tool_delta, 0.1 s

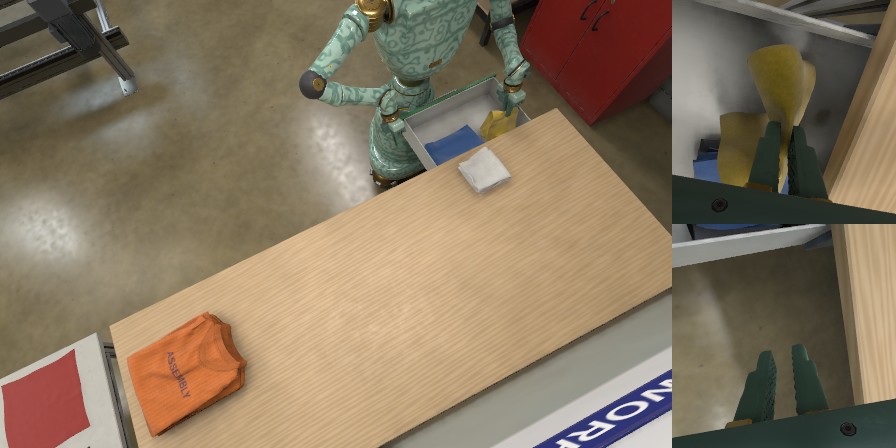R 129 1332 847, 26 89 -37, 39 -45 -81, 16. L 588 1380 1003, 11 97 -22, 41 -25 -88, 9. Base. Camera 2189, -9 93 36, 100 9 0

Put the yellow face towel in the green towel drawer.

L500488501501500499496 B500500500
